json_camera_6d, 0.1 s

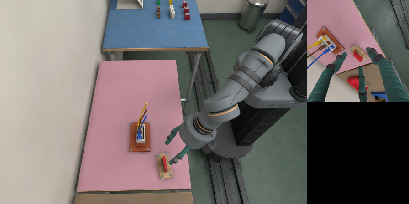R 82 185 736, -32 58 75, 93 7 35, 74. Base. Camera 811, 0 -56 -83
{"arm": {"position": [0.082, 0.185, 0.736], "rotation": [-0.146, -0.812, 0.565, 0.935, 0.073, 0.347], "gripper": 0.074}, "base": [0.000, 0.000, 0.000]}

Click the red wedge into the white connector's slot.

{"arm": {"position": [0.080, 0.206, 0.738], "rotation": [-0.164, -0.821, 0.547, 0.926, 0.063, 0.371], "gripper": 0.074}, "base": [0.000, 0.000, 0.000]}
